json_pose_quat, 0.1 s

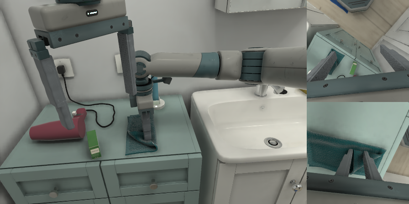R 658 -282 21, -2 2 -100, -78 62 3, 31. L 519 -53 312, 0 0 -100, 0 100 0, 128. Camera 227 117 500, 60 -62 -51, -74 -67 -6
{"right": {"position": [0.658, -0.282, 0.021], "rotation": [0.005, 0.435, -0.900, -0.013], "gripper": 0.031}, "left": {"position": [0.519, -0.053, 0.312], "rotation": [0.001, 0.000, -1.000, -0.001], "gripper": 0.128}}

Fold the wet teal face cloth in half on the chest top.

{"right": {"position": [0.654, -0.279, 0.019], "rotation": [0.005, 0.435, -0.900, -0.014], "gripper": 0.021}, "left": {"position": [0.520, -0.053, 0.312], "rotation": [0.001, 0.000, -1.000, 0.000]}}
